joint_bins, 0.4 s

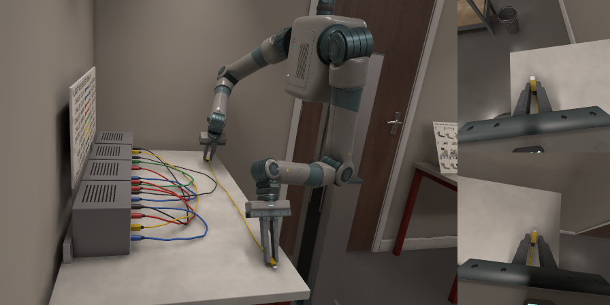R joints 41 58 -99 115 31 -90 165, 339 -451 25, 1 -50 -87, -100 -1 0, 23. L joints -13 -7 18 116 -31 -91 69, 321 438 18, -1 50 -87, 100 3 0, 15. Torso joints 916. Base. Camera 720 1260 598, -26 -92 -29, -96 24 11

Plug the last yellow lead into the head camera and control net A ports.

132 135 133 141 133 120 125 39 128 128 128 128 128 128 128 1 128 128 128 128
